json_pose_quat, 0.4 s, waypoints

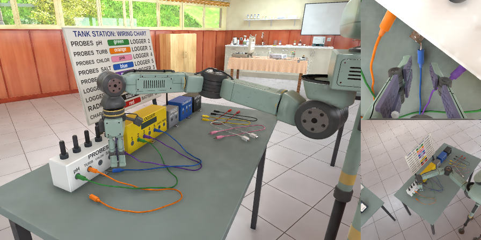R 780 223 51, 0 0 -100, 58 -81 0, 30. Base. Camera 275 750 436, 44 -83 -34, -89 -47 0
{"arm": {"position": [0.780, 0.223, 0.051], "rotation": [0.002, 0.952, 0.307, 0.000], "gripper": 0.030}, "base": [0.000, 0.000, 0.000]}

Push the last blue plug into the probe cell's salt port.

{"arm": {"position": [0.780, 0.222, 0.020]}}
